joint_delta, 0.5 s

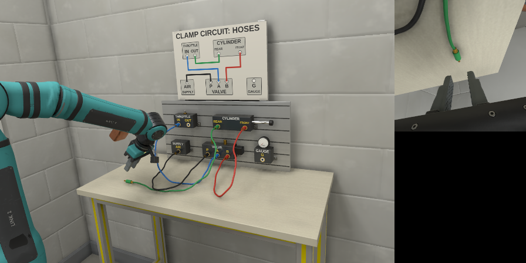R joints -5 -8 122 39 78 -113, 508 179 77, -17 60 -78, -96 -27 0, 26. Camera -77 -859 500, 66 71 -25, 72 -69 -7

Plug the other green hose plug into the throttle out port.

R490512523506470482500
